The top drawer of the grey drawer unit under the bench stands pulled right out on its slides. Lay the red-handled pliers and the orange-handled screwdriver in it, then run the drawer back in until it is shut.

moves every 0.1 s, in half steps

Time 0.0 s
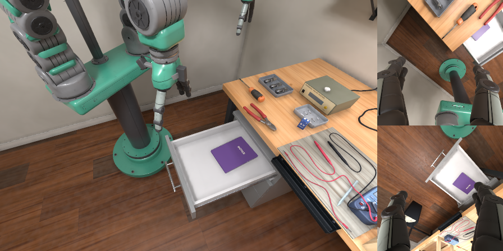C550 R486580335500600500545500589126t500425646i512574647m488574647e441482368 L558573452500600500455500411126t500575645i512426647m488426647e504477473

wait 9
R503502501
R514508506500502500500t500506500i500494500m500494500
R530514514499506498500t500512500i500489500m500489500
R557528527496512497500t500511500i500489500m500489500
R580538538495516496500t500509499i500490499m500490499
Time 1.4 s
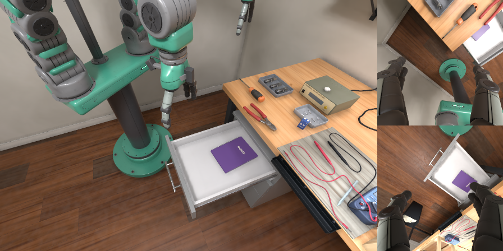C550 R493584338501600499549500587111t500435646i512564647m488564647e446485370 L558573452500600500455500411126t500575645i512426647m488426647e504477473

R597546545495518494500t500507500i500489500m500489500
R602550547495520494500t500506500i500489500m500489500
R601552547495520494500t500506500i500488500m500488500
R603552548495520491500t500506499i500489498m500489498
R603552548495520491500t500507500i500489494m500489494
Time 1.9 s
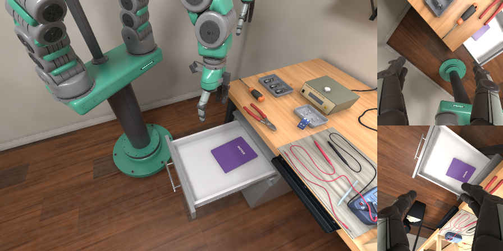C550 R516595349503600495562502579088t500444646i512549647m488549647e464499378 L558573452500600500455500411126t500575645i512426647m488426647e504477473

R603550548494520492500t500508500i500488488m500488488
R605552547495520494500t500509498i500494493m500494493
R603550548495520491500t500509495i500496493m500496493
R594550544496520493500t500509492
R586546541496518493500
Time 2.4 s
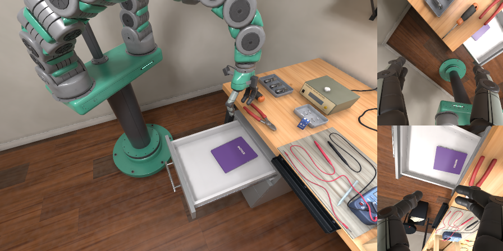C550 R545609362506599488577503564059t500459641i512535635m488535635e482519381 L558573452500600500455500410126t500575645i512426647m488426647e504477473

R580544538496516493500t500505493
R574542534496514493500t500503495
R572542531496514493500t500503501i500496499m500496499e551578517
R566544529497514495500t500499501i500499500m500499500e553568534
R565546530497512495500t500501500i500499500m500499500e553568547
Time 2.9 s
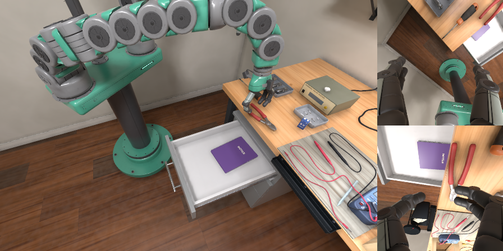C550 R565620371508598485585501553052t500464636i512533634m488533634e496541384 L558573452500600500455500410126t500575645i512426647m488426647e504477473

R556544525495512496500t500500496i500502500m500502500e546572546
R541534519495510496500t500500497e532568536
R526520511i500501500m500501500
R511510503
R503502501 L500500500
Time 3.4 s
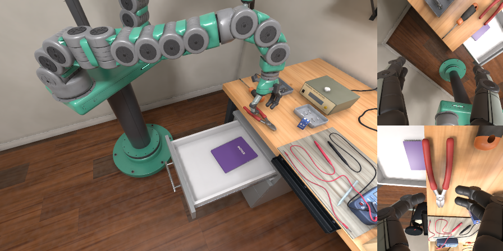C550 R574628375510598482588500547053t500464633i512534634m488534634e504557392 L558573452500600500455500410126t500575645i512426647m488426647e504477473

hold
hold
hold
L500500500
hold
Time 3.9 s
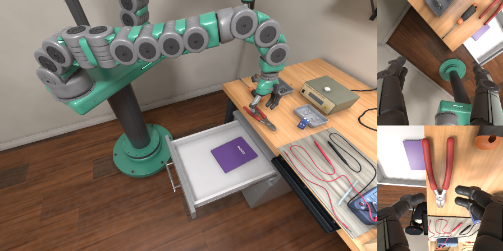C550 R574628375510598482588500547053t500464633i512534634m488534634e504556392 L558573452500600500455500410126t500575645i512426647m488426647e504477473

hold
hold
R501512497500502500500
R501526497
R499540498500502500500
R499544498
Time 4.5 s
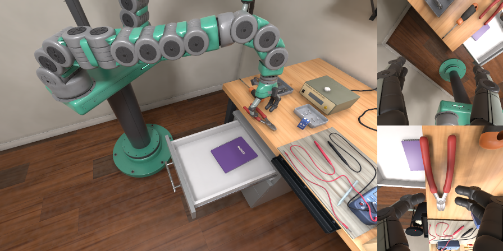C550 R574633375509598482589500546053t500464633i512534634m488534634e504559391 L558573452500600500455500411126t500575645i512426647m488426647e504477473

R500538500
R500530500
R500516500500502500500
hold
R498502501
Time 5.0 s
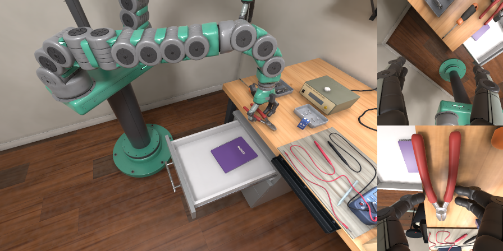C550 R574639374510598482589500545053t500464633i512534633m488534634e505562391 L558573452500600500455500410126t500575645i512426647m488426647e504477473

Ri500501501
Rt500503498i500497498m500497497 Lt500497500i500503500m500503500
R500504500t500506497i500495497m500495497 Lt500492500i500509500m500509500
Rt500505497 Lt500488500i500512500m500512500
R500504500i500501500m500496499 Lt500489500i500511500m500511500
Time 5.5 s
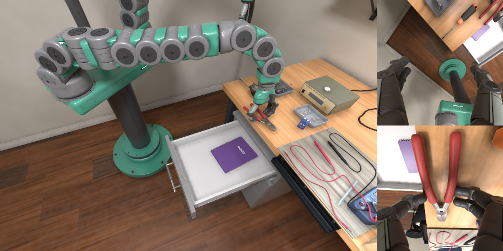C550 R574639374509598482589500545046t500468630i512532631m488531631e505562391 L558573452500600500455500410116t500567646i512435647m488435647e504477473

Rt500497502m500495500 Lt500491500i500511500m500511500
R500502500m500495500 Lt500494500i500511500m500511500
Rt500501500i500498499m500497499 Lt500495500i500511500m500511500
R500504500t500511496i500491497m500492496 Lt500494500i500511500m500511500
Rt500519492i500486495m500487494 Lt500493500i500511500m500511500
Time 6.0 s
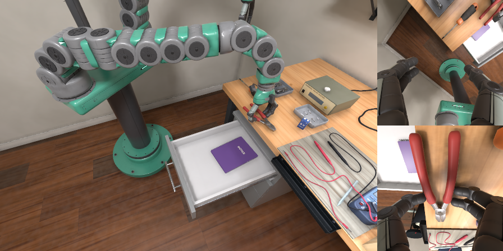C550 R574640374509598482589500545044t500468631i512530630m488526630e505562391 L558573452500600500455500411088t500556646i512451647m488451647e504477473

Rt500520492i500485495m500486494 Lt500492500i500511500m500511500
R500500500t500520490i500483494m500482493 Lt500492500i500512500m500512500
R500498500t500520490 Lt500491500i500505500m500505500
R500494500 Lt500491500i500505500m500505500
R500480500 Lt500491500
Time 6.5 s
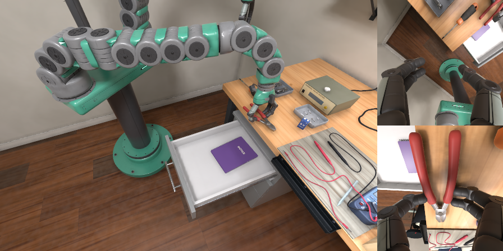C550 R574640374509598482589500545041t500470630i512529630m488526630e505562391 L558573452500600500455500411065t500545646i512463647m488463647e504477473

R498460501 Lt500495500
R486444498e485446492 Lt500493499i500507499m500507499
R470434495500502500500e474418489 Lt500498500i500501500m500501500
R458440492500504500500e464408487 Lt500494499i500504499m500504499
R447472493500504500500e460426487 Lt500499500i500498500m500498500
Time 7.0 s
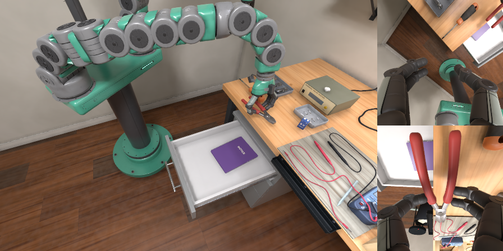C550 R568627374509598481590500544041t500470630i512529630m488526631e500546390 L558573452500600500455500410051t500536646i512468647m488468647e504477473

R437498487
R433510487501502502500
R427514485501504502500
R421520486501504502500
R417524486500504500500
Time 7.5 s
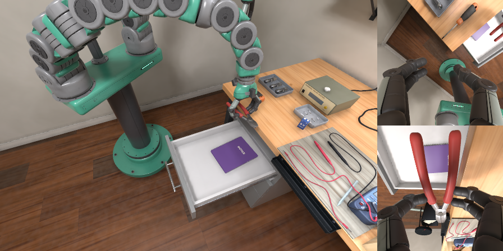C550 R550629370509598481591500542041t500470630i512529630m488526631e489531391 L558573452500600500455500411051t500535646i512467646m488467646e504478473

R412542486500504500500
R407562485501506502500 L500500500
R409588484501506502500 L504510494500504500500
R419600487500506500500 L508522485500510500500
R429608489 L513548469500518500500
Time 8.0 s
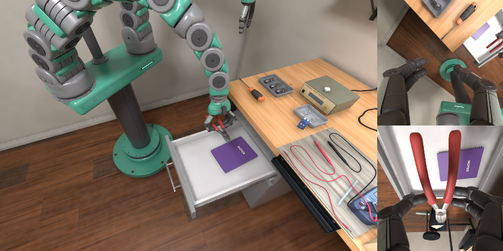C550 R527648367508598481593499537041t500470630i512529630m488526631e482532394 L559575451500600500452500412052t500535646i512467646m488467646e506479472

R435608491501504502500 L521572453500528500500
R436610490501506502500 L526590442500534500500
R435612491500506500500 L529596438500538500500
R439616491500504500500t500519492m500481491 L531598433499538498500
R453616491500504500500 L531598433499538498500
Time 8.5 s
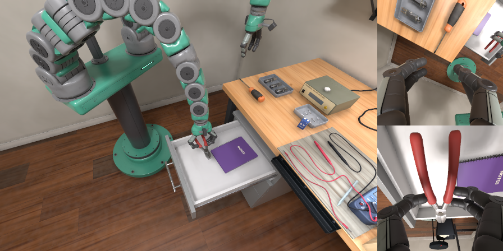C550 R511675364507598481594500534041t500470630i512529630m488526631e483552391 L565595438499600500431500428052t500535646i512466646m488466646e518494459

R470608493500504500500 L532592430499540498500
R485598497500504500500 L534590426499540498500
R497578499 L532580427499536498500
R499562503 L530568431499532498500
R501542502 L524548445499524498500
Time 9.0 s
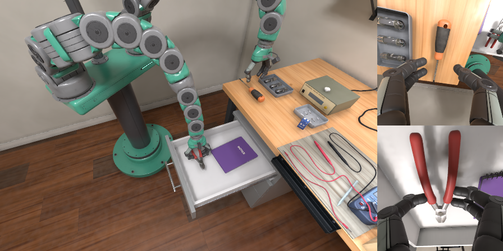C550 R506702363506598480595501531041t500470630i512529630m488526631e482575387 L574619418499600501410500457052t500535646i512466646m488466646e530513443

R503532501 L516532465499516498500
R500518500 L509514482499510498500
R500506500 L504506494
hold
hold
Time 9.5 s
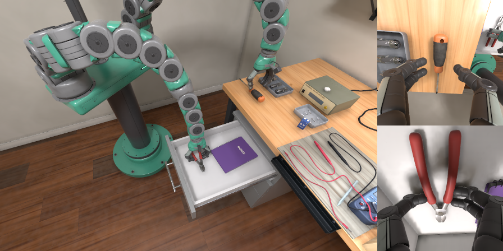C550 R506707363506598480595500531041t500470630i512529630m488526631e481579385 L577624413500600501406500465052t500535646i512466646m488466646e531518438

hold
hold
L500500500
R501500502
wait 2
R502498499t500517493i500485494m500483492 L501512497500502500500
Rt500508498i500493498m500492497 L504526495498504501500
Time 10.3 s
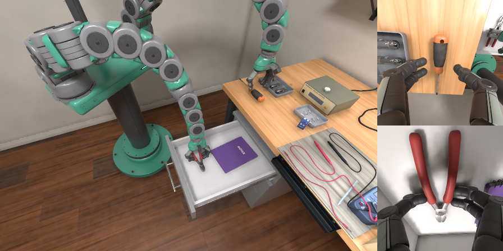C550 R506707363506598480595500531041t500470630i512529630m488526631e481579385 L577624412500600501406500465052t500535646i512466646m488466646e532518438

R500496500t500499500i500500501m500500501 L504540495498504501500
Ri500501500m500501500 L503544496500502500500
R500494500t500499499i500502500m500502500 L501538497
R500494500t500499499i500502499m500503499 L499526498
Rt500497501i500504503m500504500 L500514500
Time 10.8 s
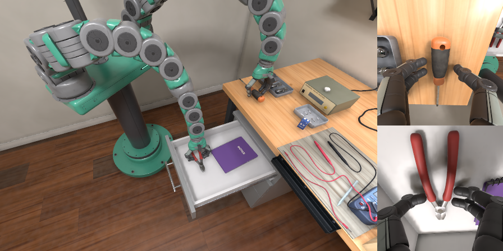C550 R506705363507598480595500531046t500467630i512531631m488529631e481578386 L577634412499600500406500467052t500535646i512466646m488466646e534525436

Rt500496503m500507503
Rt500498502
R500500500
R500496500m500501501 Lt500497500i500503500m500503500
R500480500 L500502500t500492500i500508500m500508500
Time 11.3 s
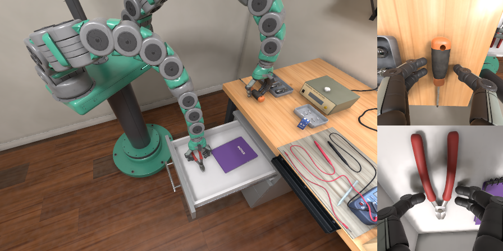C550 R506705364506598480595500531053t500465632i512534634m488535634e481578386 L577635412500600500406500467049t500534646i512468646m488468646e534526436

R500460500500498500500 Lt500488500i500512500m500512500
R499434498500492500500 Lt500488500i500512500m500512500
R500416500499484498500e502418526 Lt500488500i500512500m500512500
R496408497497476499500t500500501e497410515 Lt500494498i500504499m500504499
R491414491497468499500 Lt500484493i500512495m500510496
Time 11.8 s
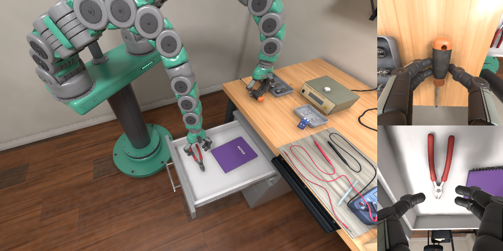C550 R506685363511598481590499544053t500465633i512534634m488534634e483560390 L577635412500600500406500467027t500523646i512478647m488479647e534526436

R482420491497464499500 L500500500t500473486i500521491m500519492
R464432478496458497500 L500490500t500471485i500524490m500522491
R434444455496450497500 L500470500t500471486i500526490m500524490
R404462439496446497500 L495448491500502500500
R396468432498444496500 L482428473500504500500
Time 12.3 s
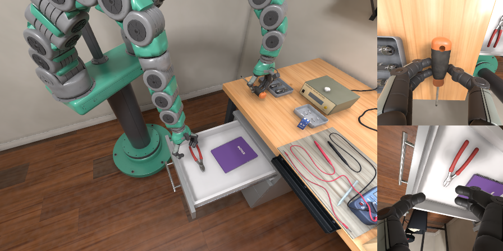C550 R493671354521597485567498574053t500465633i512534634m488534634e470541374 L577629411500600500406500467024t500520644i512478646m488479646e533522437

R391474432498444496500 L463436449500504500500
R390474430498444496500 L440470418500504500500
R398484433498444496500 L427508400501504502500
R412506442498442496500 L423522393501504502500
R439538455497442495500 L423528393500504500500
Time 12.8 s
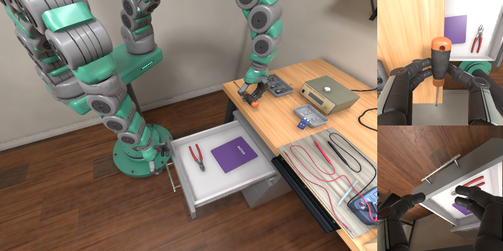C550 R464667337530595498515497599053t500465633i512534634m488534634e443537340 L560624387500600500404500471024t500520644i512478646m488479646e521517423

R472576476497442495500e477580420 L424536395500504500500
R501600493497444495500e511604443 L429550401500504500500
R517606503495448496500e532610466 L435566408500504500500
R522590509496458497500e537592484 L439580416500504500500
R524562508499472498500e531564495 L442592422498504501500
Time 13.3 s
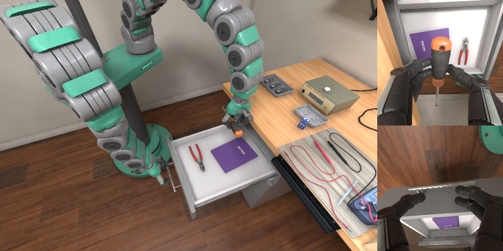C550 R466691336532594511470499595053t500465633i512534634m488534634e444561325 L542641363500600501403500475024t500520644i512478646m488479646e510530402

R517534507499484498500e521534502 L448598430498504501500
L452604432497504499500
R504502500 L453606434497504499500t500473487i500527489
L454606436497504499500
L456610440500504500500
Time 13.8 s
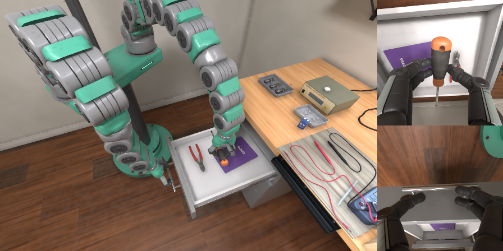C550 R467694337532594512466500594053t500465633i512534634m488534634e447565325 L529668345500600501402500479024t500520644i512478646m488479646e504554386

L460612444
L472612458497504499500
L488606481
L499590498
L504570503
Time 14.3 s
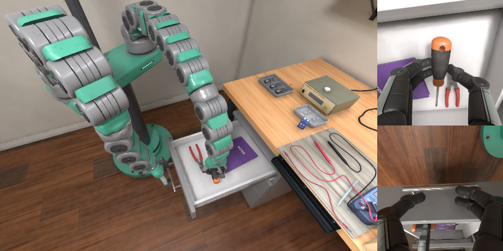C550 R467694337532594512466500594053t500465633i512534634m488534634e447565326 L523695338499600501402500481024t500520644i512478646m488479646e501581379

L505552502
L503538501
L503522501
L501510502
hold
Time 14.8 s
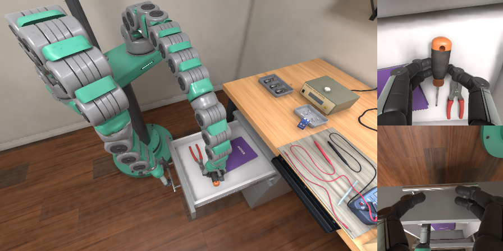C550 R467694337532594512466500594053t500465633i512534634m488534634e447565326 L524702338500600500402500481024t500520644i512478646m488479646e502589379

hold
Lt500478491i500522492m500520492
L500498500t500491498i500509498m500508498
L500496500t500501500i500499500m500499500
L500496500
L500496500t500501499i500498500m500498500
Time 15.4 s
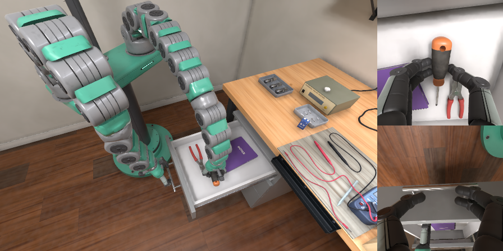C550 R467694337532594512466500594053t500465633i512534634m488534634e447565326 L524701338500600500402500481029t500522645i512476647m488478647e502589379

L500492500t500501500i500498500m500498500
L500478500t500505500i500495500m500494500
L500458500t500511501i500490500m500490500
L502426499i500492500m500491500
R503500501 L500396500t500508501
